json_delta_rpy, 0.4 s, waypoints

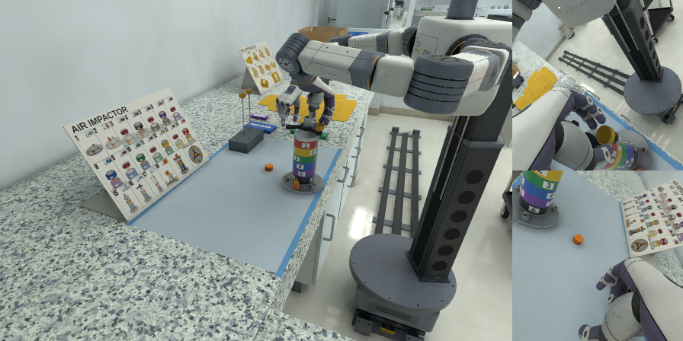R 540 -110 114, 0 0 -100, 66 75 0, 37, tips 15 11 125, 15 82 125, 6 44 74, -10 40 66, -21 39 60. L 470 226 241, 0 0 -100, 70 72 0, 30, tips 15 -24 124, 24 -69 125, 5 -69 125, -10 -42 57, -22 -41 51. Base. Camera 594 1094 567, 6 -87 -49, -100 -6 0

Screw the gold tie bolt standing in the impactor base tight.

{"right": {"position": {"x": -0.5, "y": 0.3, "z": -0.2}, "rotation": {"roll": -0.1, "pitch": 0.0, "yaw": 0.0}, "thumb": {"thumb_x": 0.0, "thumb_y": 0.1, "thumb_z": 0.0}, "index": {"index_x": 0.1, "index_y": -0.1, "index_z": 0.0}, "middle": {"middle_x": 0.0, "middle_y": 0.0, "middle_z": 0.1}, "ring": {"ring_x": 0.0, "ring_y": 0.0, "ring_z": -0.5}, "little": {"little_x": -0.6, "little_y": 0.1, "little_z": -0.3}}, "left": {"position": {"x": -1.6, "y": 1.1, "z": -0.7}, "rotation": {"roll": 0.0, "pitch": -0.4, "yaw": 47.4}, "grip": 0.33, "thumb": {"thumb_x": 0.1, "thumb_y": 0.4, "thumb_z": 0.0}, "index": {"index_x": 0.0, "index_y": -0.9, "index_z": 0.0}, "middle": {"middle_x": 1.0, "middle_y": -0.8, "middle_z": 0.0}, "ring": {"ring_x": 0.0, "ring_y": 2.0, "ring_z": 7.0}, "little": {"little_x": 0.1, "little_y": 1.1, "little_z": 5.9}}}
